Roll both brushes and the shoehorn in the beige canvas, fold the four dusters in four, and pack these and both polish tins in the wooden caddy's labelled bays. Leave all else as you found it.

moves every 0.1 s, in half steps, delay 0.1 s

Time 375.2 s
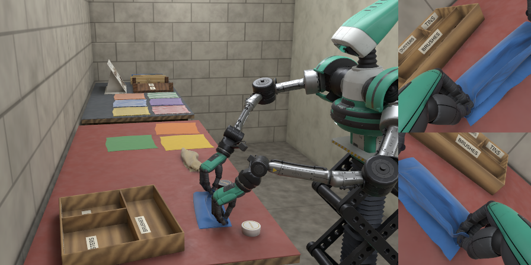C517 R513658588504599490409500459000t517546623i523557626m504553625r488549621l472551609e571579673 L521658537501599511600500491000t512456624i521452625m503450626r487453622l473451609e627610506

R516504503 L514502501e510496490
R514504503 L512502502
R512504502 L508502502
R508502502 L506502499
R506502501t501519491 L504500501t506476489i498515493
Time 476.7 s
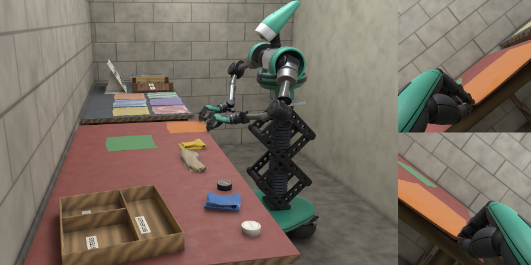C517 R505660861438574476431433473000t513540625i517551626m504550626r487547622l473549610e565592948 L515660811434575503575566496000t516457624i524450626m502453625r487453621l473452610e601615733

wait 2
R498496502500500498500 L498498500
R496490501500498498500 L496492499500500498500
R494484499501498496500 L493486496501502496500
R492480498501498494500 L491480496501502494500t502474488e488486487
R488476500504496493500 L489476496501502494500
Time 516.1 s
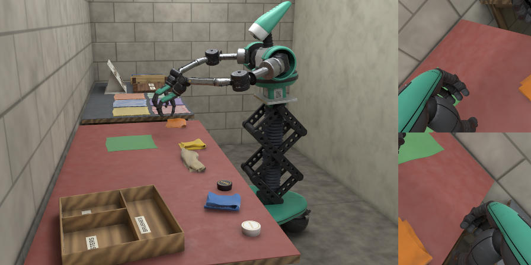C517 R441637858500600500408500460040t515519624i521575625m504574625r488575622l473577610e522566926 L454636805499600500600501492040t515480624i521426625m504426625r487425622l472423610e554581762

hold
R502500500 B501502500
B503510500
B506522500
R499500494 B509534499
B512544499
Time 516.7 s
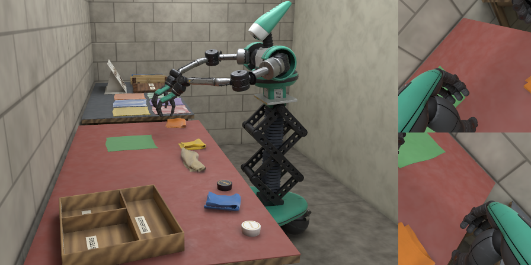C517 R440637851500600499408500461040t515519624i521575625m504574625r488575622l473577610e521566917 L453636798499600499600501492040t515480624i521426625m504426625r487425622l472423610e553581753

B515551500
B517557500
B517560499
B517561499
B517560499
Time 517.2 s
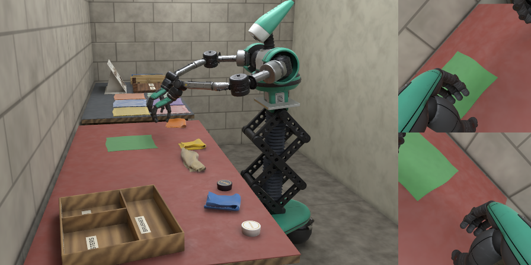C517 R436637818500600500408500461040t515519624i521575625m504574625r488575622l473577610e518566885 L449637765499600500600501492040t515480624i521426625m504426625r487425622l472423610e549581721

B516557499
B515552499
B513545500
B510535500
B507524500
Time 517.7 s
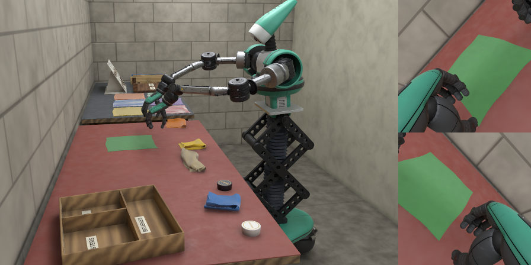C517 R433637790500600500408500461040t515519624i521575625m504574625r488575622l473577610e515566858 L445637737499600501600501492040t515480624i521426625m504426625r487425622l472423610e545581694

L503496507498502500500 B504513500
hold
hold
hold
hold
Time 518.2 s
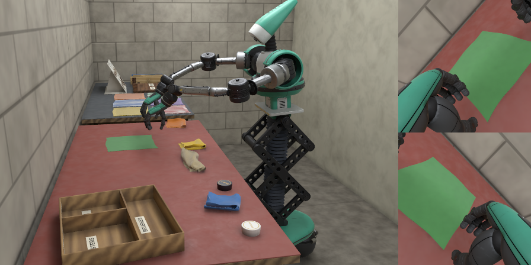C517 R433637788500600500408500461040t515519624i521575625m504574625r488575622l473577610e514566855 L445636735500600500600500491040t515480624i521426625m504426625r487425622l472423610e545581691

hold
R500502498 L500504498
R500508500 L500508502
R500514498500498498500 L499514504500502498500
R499520496 L500520502
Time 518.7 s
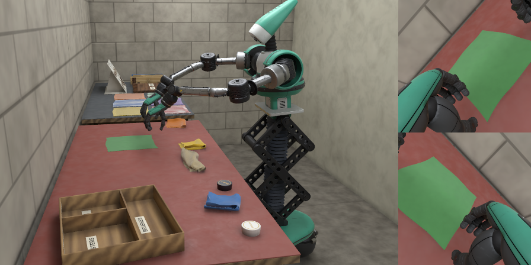C517 R433638787501600500408501460040t515519624i521575625m504574625r488575622l473577610e514567854 L445638734500600500600500490040t515480624i521426625m504426625r487425622l472423610e544582691

R499526494500498498500 L498526502500502498500
R500530492502496498500 L498532502498502498500
R500532492502496498500 L498532502499502496500
R500534492501496496500 L498534502499502496500
R498534491501496496500 L497536504500504498500
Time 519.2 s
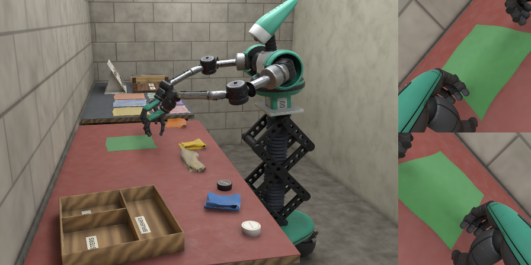C517 R432647785503600501410504458040t515519624i521575625m504574625r488575622l473577610e514572849 L444647735503600499599497488040t515480624i521426625m504426625r487425622l472423610e543585695

R498536491 L497538504500504498500
R499534494502498498500 L498534502500502498500
R499530494502496498500 L498530502499502496500
R499528494500496498500 L498526502
R499522494500498498500 L497522504500502498500
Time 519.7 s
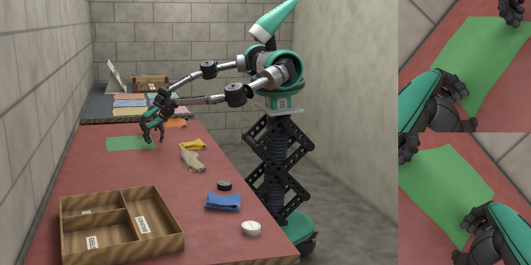C517 R432656783505600503411506455040t515519624i521575625m504574625r488575622l473577610e514579842 L444656735506600499599494486040t515480624i521426625m504426625r487425622l472423610e542589700

R500516498 L500516500
R500510498 L500510500
hold
hold
hold
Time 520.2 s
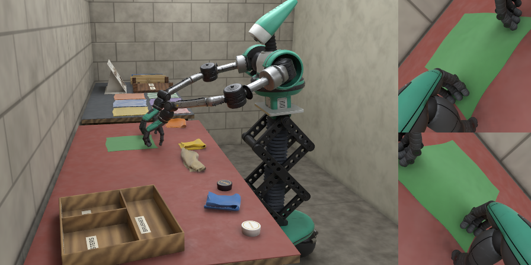C517 R432659783506600503411507455040t515519624i521575625m504574625r488575622l473577610e515580840 L443659736507600499599493485040t515480624i521426625m504426625r487425622l472423610e542590701

hold
hold
L502500500
L502500502
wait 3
L500500500
R500502500 L500502500
hold
R502502500 L500502500
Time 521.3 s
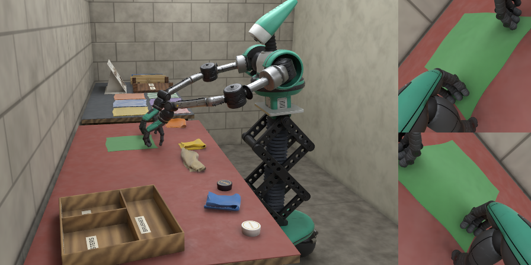C517 R432659783506600503411507455040t515519624i521575625m504574625r488575622l473577610e515581840 L444659736507600499599493485040t515480624i521426625m504426625r487425622l472423610e542590701

R500502500 L500504500
R500504500 L502504500
L502504500
R500502500
R500504500
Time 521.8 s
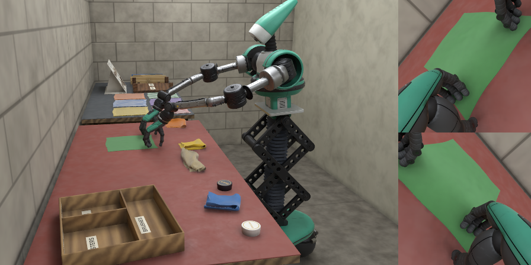C517 R432660783506600503411507455040t515519624i521575625m504574625r488575622l473577610e515581840 L444660736506600499599494485039t515480624i521426625m504426625r487425622l472423610e542590702

hold
R502504500 Li499500501
Lm501500501
hold
R500504500
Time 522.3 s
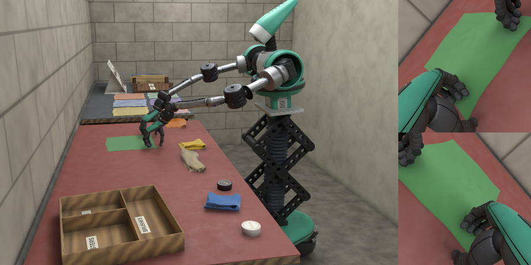C517 R432660783505600503411506455040t515519624i521574625m504574625r488575622l473577610e515581840 L444659736506600500599494485039t515480624i520426626m504426626r487425622l472423610e542590702

hold
Li501499500m499500500
B498497500
Ri501500500m501501501 B491491500
Lm500499500 B482483500
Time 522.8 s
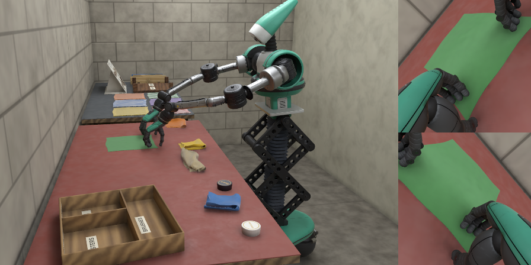C517 R432660784505600503411506454040t515519624i521575625m504574625r488575622l473577610e516581841 L444660737506600500599494485039t515480624i521426626m504426625r487425622l472423610e543590703

L507504506 B475475500
B469469500
R504504509500500498500 B467467500
Ri499500500m499500500 B468468500
B472472500
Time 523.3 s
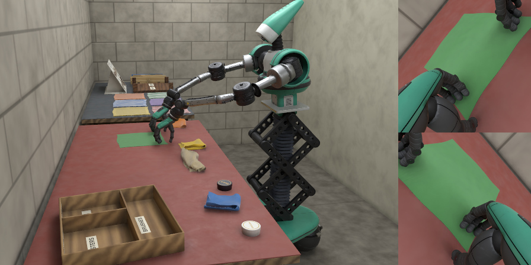C517 R447660804505600503411506454040t515519624i522574625m505575626r488575622l473577610e529581860 L458659756506600499599494485040t515480624i521425626m504425625r487425622l472423610e556590722

B479479500
B487487500
hold
Li500500499
R497504495
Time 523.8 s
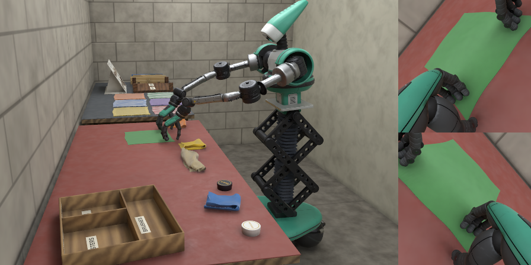C517 R452660811506600503411506454039t515519624i521574625m504574625r488575622l473577610e535581867 L464660763506600499599494485039t515480624i521426625m504426625r487425622l472423610e561590729

hold
hold
Rm500502501
R500504500i501501500 Li500500501
hold
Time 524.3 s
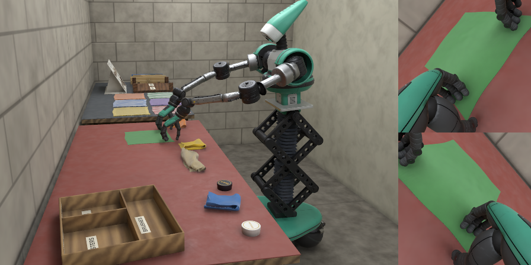C517 R452660810506600503411506454040t515519624i521574625m504574625r488575622l473577610e535581867 L463660763506600499599494485040t515480624i521426625m504426625r487425622l472423610e561590729

hold
hold
R500500500500500500500 L500500500500500500500i499500500
R502502500 L502502500
R504502501 L504504501
R508502502 L508504502
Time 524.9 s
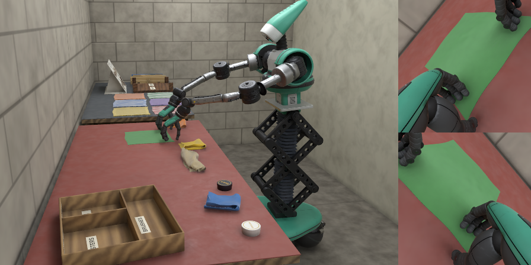C517 R452660810505600503411506454040t515519624i522574625m504574625r488575622l473577610e535581868 L464659763506600500599494485040t515480624i520426625m504425625r487425622l472423610e562591728

R512504502i499500500 L512504502
R516504503 L516504503i501500500m500501500
R522504504 L520504502
R524502505 L522504502
R527502506 L525502505
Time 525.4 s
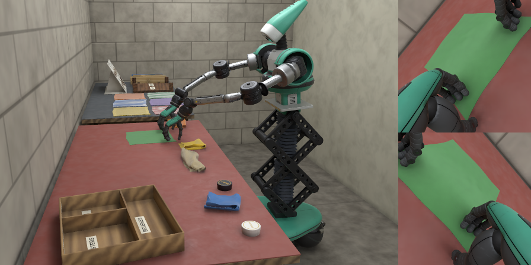C517 R456660811505600503411506455041t515519624i521575625m504575625r488575622l473577610e534579873 L467660764506600500599494485040t515480624i521425625m504426625r487425622l472423610e564591724

R529502506 L527502506i500501500
R531502506m500499500 L529502506
R533502507 L534502505
R535502507 L536502505
R537502508m501499500 L535502507i500501500
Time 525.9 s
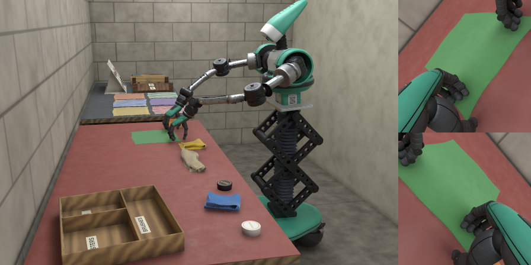C517 R464660812505600503411506455040t515519624i521575625m504575625r488575622l473577610e535577882 L475660765506600500599494485040t515480624i521425625m504426625r487425622l472423610e569592718

R540502506 L537502508
R542500506 L539502508
R541500508 L539502508
R541500508 L540502506
R541500508500502498500 L542502506
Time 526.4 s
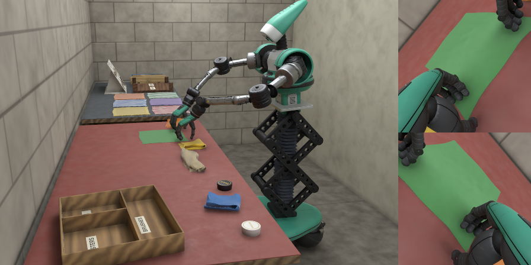C517 R475660814505600503411506454040t515519624i521574625m505574625r488575622l473577610e537576890 L485660767506600500599494485040t515480624i521426625m504426625r487425622l472423610e574593712

R544502507m499500500 L543502509
R544502507 L543502509498500498500
R544500507 L542502506
R543500509 L542502506
R541500508 L542502506
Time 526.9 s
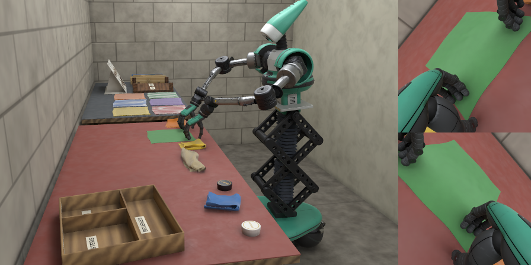C517 R486660816506600503411507455040t515519624i521574625m504574625r488575622l473577610e540576897 L496660768506600499599494485040t515480624i521426625m504426625r487425622l472423610e580593707

R542502506 L541502508m501500500
R542502506 L541502508
R541502508 L542502506
R539502508 L539502508
R537502508 L537502508
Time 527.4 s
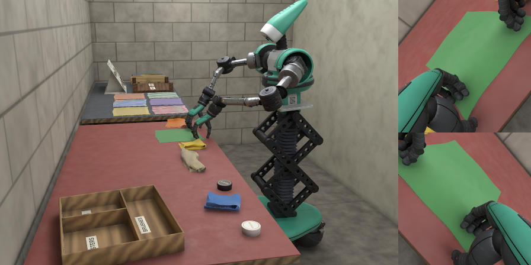C517 R498660818506600503411507455040t515519624i521575625m504574625r488575622l473577610e543577903 L507660770506600499599494485040t515480624i521426625m505426625r487425622l472423610e585594703

R535502507 L535502507m499500500
R533502507i501500500 L534502505
R534502505 L532502504
R532502504 L529502506
R528502504 L527502506
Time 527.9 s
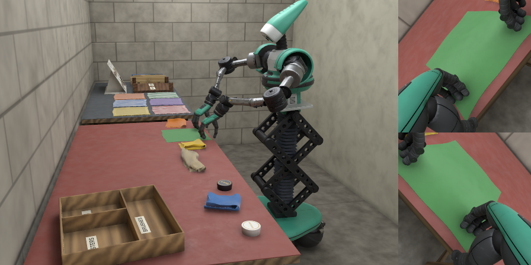C517 R507660820506600503411507455040t515519624i521574625m504574625r488575622l473577610e546578907 L516660772506600499599494485040t515480624i521426625m504426625r487425622l472423610e589594701

R524502505m501500501 L525502505
R522502504 L522502504
R520502504 L518502502
R516502503 L516502501
R512502502 L512502502
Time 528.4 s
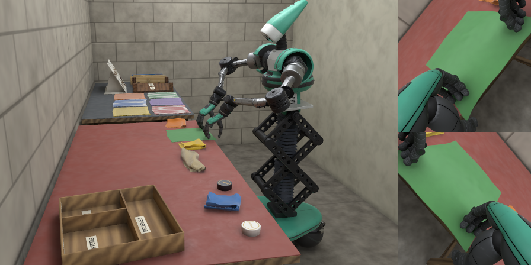C517 R513660821506600503411507455040t515519624i522574625m505574626r488575622l473577610e548579909 L522660773506600499599494485040t515480624i521426625m504426625r487425622l472423610e592594699

R508504502 L508504502
L506504501
R502504502
Rm499500499
hold
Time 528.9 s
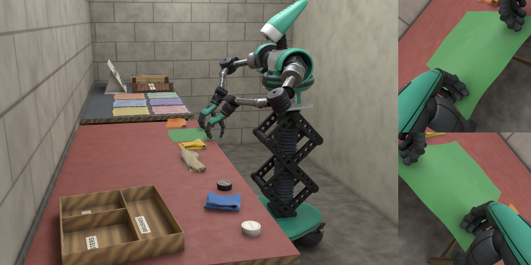C517 R515660821506600503411507455040t515519624i521574625m504574625r488575622l473577610e548579910 L524660773506600499599494485040t515480624i521426625m504426625r487425622l472423610e592595699

R500502500m499500500
Ri499500500
R500500500500502500500t500495500i499505500m500505500r500505500l500504500 L502502500t500505500i500496500m500495500r500496500l500496500
R504498503497502505500t500492500i499509500m500509500r500507500l500507500 L504500501499500504500t500508500i500491500m500491500r500492500l500492500
R505494503496502511500i500510500m500510500 L508496500500500510500i500490500m501490500
R507490504493502515500i500504500m500505500 L508494500501498516500i500492500m501492500
R507492504492502517500i501500500m500500501 L508494500502498519500i500498500m500499500
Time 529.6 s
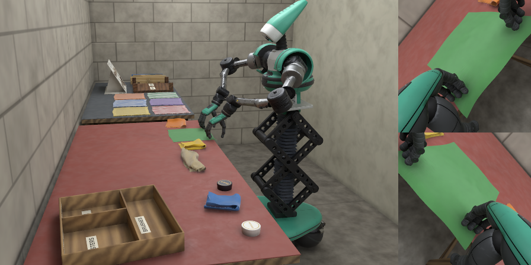C517 R515659821500600501410501456056t515512624i521584625m504583625r488581622l473584610e550580912 L525659773501600499599499486056t515487624i521417625m504417625r487418622l472416610e595595698

R505498505492502519500i500498500m500498500r500501500 L508498500502498521500i500502500m499502500
R504502503492502519500 L507502497502498521500
R504506503492502521500i500499500 L503504496501498523500m500502500
R502508502489502522500 L500506498501498525500
R502508502489504524500 L502508498503498525500
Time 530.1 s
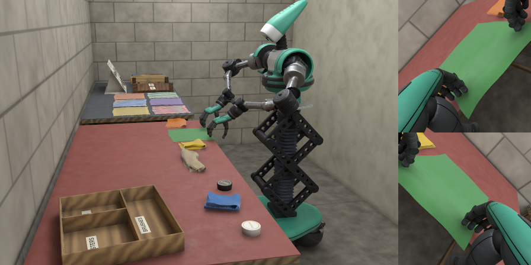C517 R516659822482598493411481459056t515511624i521582625m504582625r488582622l473584610e555585915 L525659773481598501597519488056t515488624i521418625m504418625r487417622l472416610e602597696

R500508502489504524500e512520502 L502510498503496525500
R500508502489502524500 L500510500503496527500
R500508500489502524500 L500510500503498527500
R500510502489504522500 L500508500501498525500
R498510502489504522500 L498508498501498525500
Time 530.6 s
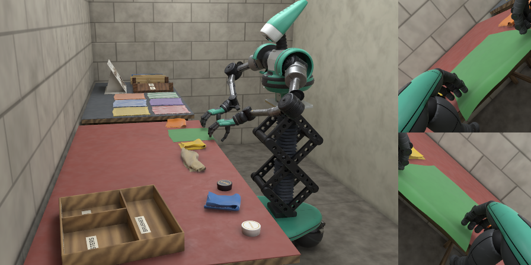C517 R515661822460590484417457465056t515511624i521582625m504582625r488582622l473584610e559592916 L525662772457590503590543492055t515488624i521418625m504418625r487417622l472416610e608602697

R498510500491502523500 L498508498501498523500e507514507
R498508500492502521500 L498508500502498521500
R498506500492502519500 L498506500502498521500
R498506502492502517500 L498506500502498519500
R498506502493502515500 L498506498501498516500
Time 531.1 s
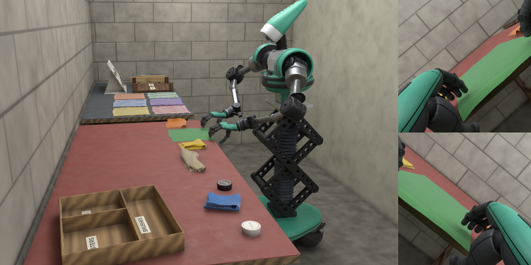C517 R514663822443579478426439471056t515511624i521582625m504582625r488582622l473584610e561598914 L523663772440580503580560495055t515488624i521418625m504418625r487417622l472416610e610606700

R496504499496502511500t500501500r500497500l500498500 L496504499502498513500t500499500r500503500l500502500
R494500499t500508500i500496500m500498500 L494502501t500492500i500504500m500502500
R490498498t500504500i500497500m500497500r500497500 L490498500t500496500i500503500m500503500
R489496496t500501500i500499500m500499500r500497500l500497500 L488496500t500499500i500501500m500501500r500503500l500503500
R491496496t500506500i500496500m500498500r500495500l500495500 L488494500t500493500i500504500m500503500r500505500l500506500
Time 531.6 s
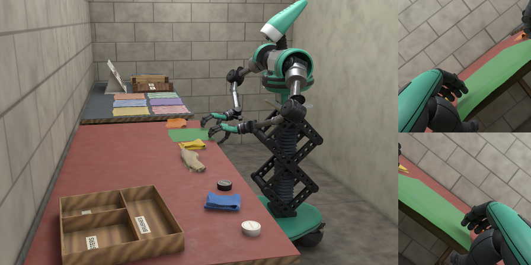C517 R512663822438575477430434473048t515516624i521579625m504580625r488579622l473582610e561599912 L521663772434575503575566496048t515484624i521421625m504420625r487420622l472418610e610608701

R493496496t500502500i500497500m500497500r500497500l500499500e493494496 L492494500t500498500m500503500r500503500l500501499
R496496497t500504500i500495500m500495500r500495500l500497500 Lt500496500i500505500m500505500r500505500l500503499
R500496500t500503500i500495500m500495500l500497500 L500498500t500498500i500505500m500505500l500504500
R502496500m500495500r500495500l500497500 L502496500t500497500i500505500m500505500r500505500l500506500
R502496500t500503500i500495500m500495500l500497500 Lt500497500i500505500m500505500r500504500l500505500
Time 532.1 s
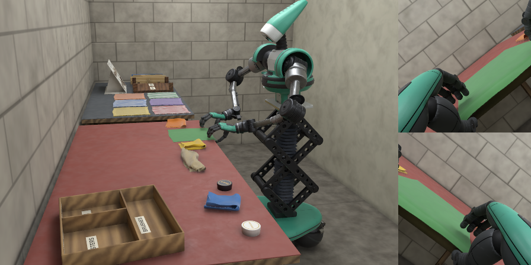C517 R511662821438575477430434473038t515521624i521573625m504574625r488573622l473576610e560598912 L520662772434575503575566496038t515479624i521427625m504426625r487427622l472424609e610608701

R502496500t500503500i500496500m500495500r500495500l500497500 L502496498t500497500i500505500m500505500r500505500l500505500
R502496500t500503500i500496500m500495500 L502496498t500497500i500504500m500505500
R502496500t500503500i500496500m500495500r500495500l500497500 L502496500t500497500i500505500m500505500r500505500l500505500
R502496502t500503500i500496500m500495500l500496500 L502496500t500497500m500504500
R502496502t499504500i500496500m500495500r500495500l500496500 L504496501t500496500i500505500m500505500r500505500l500505500
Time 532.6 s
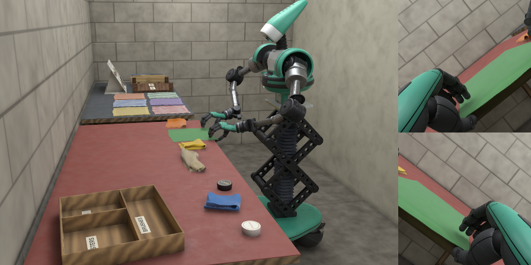C517 R511661821438575477430434473027t516525624i521567625m504567625r488566622l473572610e560598913 L520661772434575503575566496026t515475624i521434625m504434625r487434622l472432609e610607700

R504496501i500496500m500496500r500497500l500495500 Lm500504500
R504496501t500504500i500495500m500495500r500495500l500495500 L504498501t500496500i500505500m500505500r500505500l500505500
Rt500504500i500495500r500497500l500494500 L504496499t500496500
R502498502t500504500i500495500m500495500r500495500l500494500 Lt499496500i500505500m500505500r500504500l500505500
R504496501t500504500i500496500l500494500 L502496500t499496500
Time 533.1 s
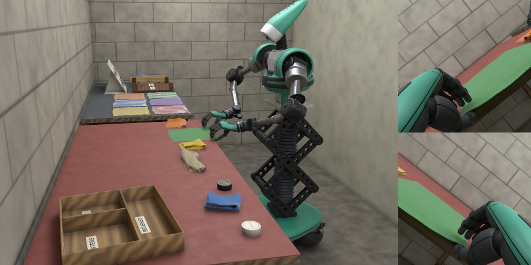C517 R512661821438575477430434473015t515530624i521560625m504560625r488560622l472564610e560598913 L521661772434575503575566496014t516470624i521440626m504440625r487440622l472438609e610607700

R504496501t500504500 Lt500496500
Rt500504500 L502498500t500496500
Rt500503499i500498499m500499499r500497500l500497499 Lt500496499i500503499m500502499r500505500l501504500
Rt501508497i500494498m500497499r500494500l500493500 Lt500500501i500501500m500501500l500505500
Rt500502500i500497500m500497500r500497500l500496500 Lt500496500i500505500m500505500r500506500l500505500
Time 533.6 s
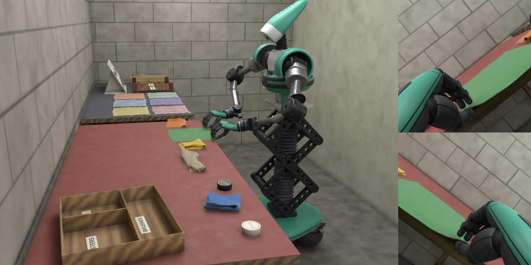C517 R512660822438575477430434473005t515536624i521556625m504556625r488556622l472558609e560598914 L522660772434575503575566496005t515464624i521445625m504444625r487444622l472443609e611607700

Rt500501501i500498501m500497501r500495500l500495500 Lr500506500l500505500
Ri500498501m500496501r500495500l501495500 Lt500494500i500506500m500505500r500506500l501505500
Rt500503501i500496500m500495500r500495500 Lt500495500i500506499m500505500
Rt500504500i500495499m500495500 Lt500494500m500506500
Rt500506500i500494499m500495500r500498500 Lt500492499l500501500
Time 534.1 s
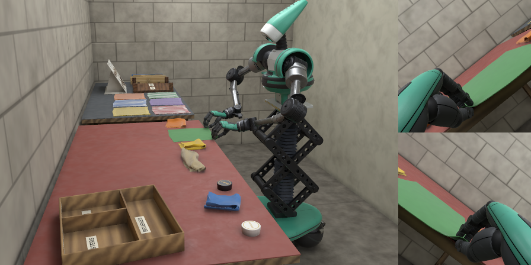C517 R512660822438575477430434473000t515538625i521552626m504551626r488548622l473550610e560598914 L522660772434575503575566496000t515462625i521448626m504449626r487453622l473450609e611607700

Rt500507500 Lt501487496i499507498m500503498
Rt500508498i499496499m500497499 Lt502477491i498513495m501506496
Rt501518494i499491497m501494497 Lt503469486i498518492m501509494
Rt503528488i498485494m501492495 Lm501509495
Rt503531486i498483493m501491495
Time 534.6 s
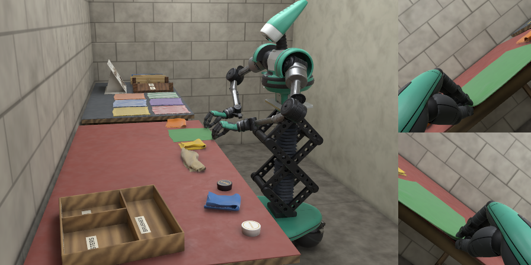C517 R512660822438575477430434473000t515539626i521550626m504549627r488547622l473549610e560598914 L522660772434575503575566496000t515460625i520448626m504451626r487453622l472451609e611607700

R502500500
hold
hold
R500502502
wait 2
R498498502 L500496498
R496494501500498498500 L498490498500500498500
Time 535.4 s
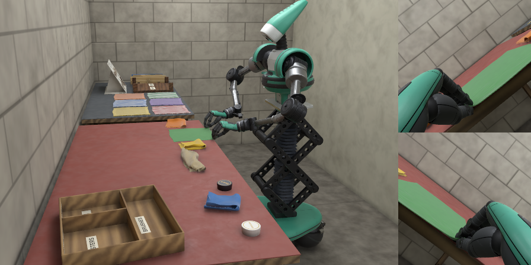C517 R512660822438575477430434473000t515540625i522548625m502549626r488547622l473549610e560597914 L522660772434575503575566496000t515460625i520448626m504451626r487453622l472451609e611606700

R494486501501498496500 L492484498499502496500
R492480498501498494500 L490478498499502494500
R488474498502496492500 L488474498501502494500
R486472497502496492500 L486470497501504494500
R484472497502496492500 L486472497500504492500
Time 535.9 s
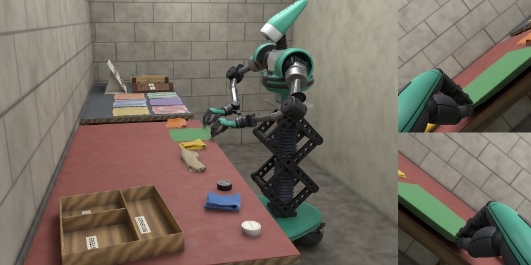C517 R510655821443578476428438470000t514542625i522549625m502547625r488547622l473549610e560593916 L520655772438578505578563495000t515459625i520448626m504451626r487453622l472451609e610603698

R482474498502496492500 L484472497500502490500
R480474496502496488500e489470506 L480472496500502488500
R476474495503498484500 L475472495501502486500
R471472494504498482500 L469472492502502482500e473472492
R467472493506498481500 L467472491502502480500
